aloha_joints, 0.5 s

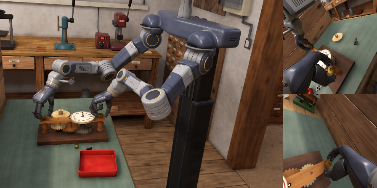R joints 18 52 -45 61 38 -64 -6, 655 -107 121, 0 0 -100, 89 46 0, 33, tips 16 23 124, 24 71 125, 7 71 125, -10 40 62, -22 40 55. L joints 21 65 -101 107 32 -67 59, 402 -52 119, 0 1 -100, -80 60 1, 31, tips 15 -24 124, 24 -70 125, 6 -70 125, -10 -41 58, -22 -41 53. Torso joints 693. Base. Camera 870 1187 777, -44 -81 -38, -89 45 9
[0.364, 1.142, -1.758, 1.864, 0.563, -1.166, 1.029, 0.33, 0.015, -0.024, 0.124, 0.024, -0.070, 0.125, 0.006, -0.070, 0.125, -0.010, -0.041, 0.058, -0.022, -0.041, 0.053, 0.308, 0.904, -0.792, 1.071, 0.672, -1.114, -0.111, 0.35, 0.016, 0.023, 0.124, 0.024, 0.071, 0.125, 0.007, 0.071, 0.125, -0.010, 0.040, 0.062, -0.022, 0.040, 0.055, 0.693, 0.000, 0.000, 0.000]

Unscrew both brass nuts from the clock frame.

[0.425, 1.375, -1.861, 1.683, 1.410, -0.669, -0.133, 0.34, 0.015, -0.024, 0.124, 0.024, -0.071, 0.125, 0.006, -0.070, 0.125, -0.010, -0.041, 0.066, -0.022, -0.039, 0.057, 0.118, 0.885, -0.775, 1.093, 0.082, -1.351, 0.884, 0.35, 0.016, 0.022, 0.124, 0.024, 0.071, 0.125, 0.007, 0.071, 0.125, -0.010, 0.040, 0.065, -0.021, 0.039, 0.058, 0.693, 0.000, 0.000, 0.000]
